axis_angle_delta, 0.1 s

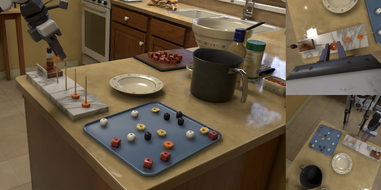R 654 149 149, 46 -6 -88, -13 -99 0, 23. Camera 142 -720 466, 66 63 -41, 71 -70 7

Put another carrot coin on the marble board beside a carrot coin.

position: 0.4 -0.1 -0.1; gripper: 0.0
